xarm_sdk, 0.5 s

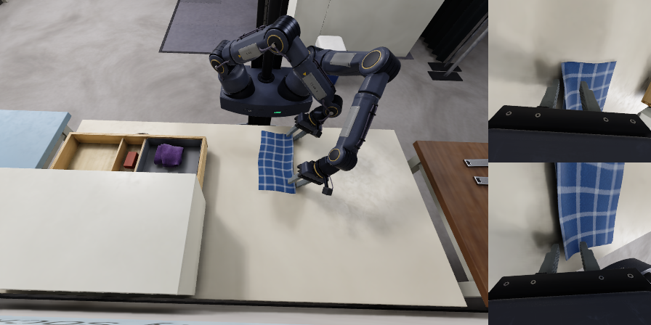R 336 119 25, -2 -50 -87, -3 -87 50, 35. L 573 110 26, -2 -50 -87, -3 -87 50, 35. Base. Camera 974 -94 824, -52 0 -85, -4 100 2
right.set_servo_cartesian([335.9, 118.9, 25.1, 150.0, 0.0, -2.1])
right.set_gripper_position(271)
left.set_servo_cartesian([572.7, 110.2, 25.8, 150.2, -0.2, -2.2])
left.set_gripper_position(270)
base.move(0.0, 0.0, 0.0)

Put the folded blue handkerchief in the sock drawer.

right.set_servo_cartesian([340.3, 132.3, 68.9, 152.0, 0.3, 0.8])
right.set_gripper_position(526)
left.set_servo_cartesian([570.5, 134.5, 70.0, 151.6, -1.1, -4.8])
left.set_gripper_position(525)
base.move(0.0, 0.1, 0.0)
